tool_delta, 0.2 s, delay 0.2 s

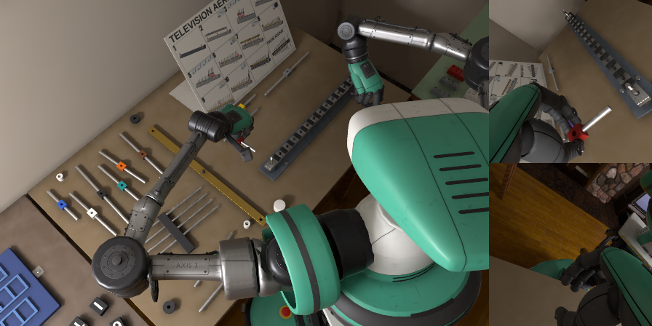R 339 919 713, 1 100 -3, 56 -3 -82, 28, tips 15 25 124, 24 68 125, 6 68 125, -10 40 66, -22 39 60. L -18 908 581, -9 99 13, -66 4 -75, 13, tips 15 -33 124, 24 -61 125, 6 -60 125, -10 -42 56, -22 -42 51. Base. Camera 1835, 0 87 48, 100 0 0

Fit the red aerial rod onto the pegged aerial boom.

R500500500500500500499t500500500i500500500m500500500r500501499l500500499 L581439515499501500487t501483495i499507497m499509496r500500501l501500500 B500500500
